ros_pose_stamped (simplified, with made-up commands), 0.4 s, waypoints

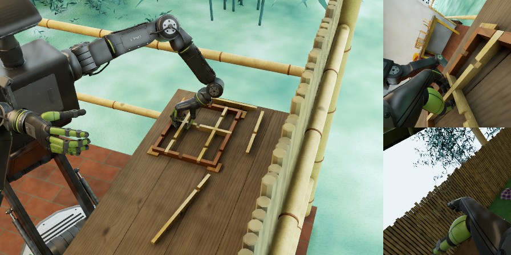R 449 -25 1297, 49 86 -11, 87 -47 15, 96, tips 15 -12 123, 21 106 124, 4 106 125, -13 107 122, -28 104 102. L 198 510 802, 11 -40 -91, 91 40 -7, 27, tips 15 -27 124, 24 -71 125, 6 -67 125, -9 -41 65, -21 -38 60. Base. Camera 1229 -379 1998, -55 50 -66, 69 72 -3
right_pose: {position: {x: 0.4493, y: -0.0250, z: 1.2971}, orientation: {x: -0.615, y: -0.423, z: -0.599, w: 0.290}}
right_gripper: {position: 0.0960}
right_thumb: {thumb_x: 0.0149, thumb_y: -0.0120, thumb_z: 0.1231}
right_index: {index_x: 0.0211, index_y: 0.1056, index_z: 0.1242}
right_middle: {middle_x: 0.0039, middle_y: 0.1063, middle_z: 0.1253}
right_ring: {ring_x: -0.0125, ring_y: 0.1067, ring_z: 0.1216}
right_little: {little_x: -0.0281, little_y: 0.1044, little_z: 0.1022}
left_pose: {position: {x: 0.1982, y: 0.5100, z: 0.8023}, orientation: {x: 0.530, y: 0.821, z: -0.141, w: 0.156}}
left_gripper: {position: 0.0274}
left_thumb: {thumb_x: 0.0148, thumb_y: -0.0266, thumb_z: 0.1245}
left_index: {index_x: 0.0236, index_y: -0.0710, index_z: 0.1251}
left_middle: {middle_x: 0.0059, middle_y: -0.0669, middle_z: 0.1249}
left_ring: {ring_x: -0.0095, ring_y: -0.0408, ring_z: 0.0652}
left_little: {little_x: -0.0208, little_y: -0.0376, little_z: 0.0602}
base: {forward: 0.0000, left: 0.0000, turn_left: 0.000}

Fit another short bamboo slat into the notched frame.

right_pose: {position: {x: 0.4492, y: -0.0252, z: 1.2971}, orientation: {x: -0.614, y: -0.423, z: -0.600, w: 0.290}}
left_pose: {position: {x: 0.1981, y: 0.5087, z: 0.8918}, orientation: {x: 0.530, y: 0.821, z: -0.142, w: 0.157}}
left_gripper: {position: 0.0251}
left_index: {index_x: 0.0236, index_y: -0.0674, index_z: 0.1255}
left_middle: {middle_x: 0.0058, middle_y: -0.0671, middle_z: 0.1250}
left_ring: {ring_x: -0.0095, ring_y: -0.0406, ring_z: 0.0651}
left_little: {little_x: -0.0205, little_y: -0.0378, little_z: 0.0602}
